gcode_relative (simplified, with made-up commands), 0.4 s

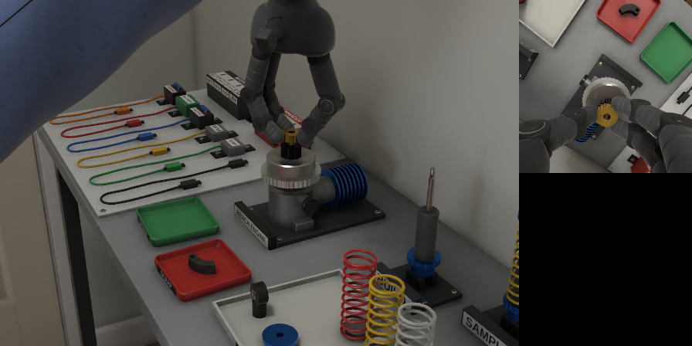R 573 279 143, 1 1 -100, -79 62 0, 14, tips 0 -20 176, 15 16 177, -15 17 178. Camera 421 -615 529, 11 89 -45, 99 -12 -1

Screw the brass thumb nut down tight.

G91 G1 X-0.9 Y-1.4 Z-0.7 A0.1 B0.2 C-43.0 S0.2
